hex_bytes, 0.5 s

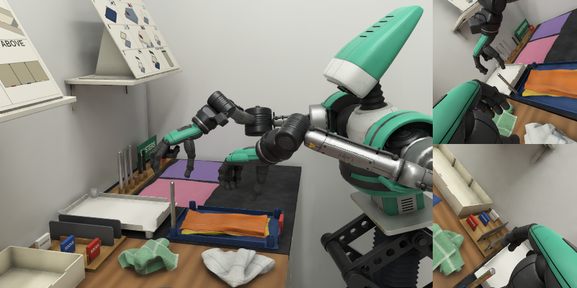R -120 360 1110, -19 98 -7, -96 -20 -22, 68, tips 15 6 125, 23 89 125, 6 89 125, -10 40 66, -22 39 60. L 62 346 927, -15 97 20, 62 25 -75, 41, tips 15 -19 124, 21 -75 125, 4 -75 125, -13 -75 122, -28 -77 110. Base. Camera 556, 0 25 97, 100 0 0

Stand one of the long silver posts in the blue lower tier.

80B7F38C094779181189280086C7FF8007678027FF7587FD8017F680780A7FC7FA800800800800800800919800800800800800800800800800800800800800800800800800800
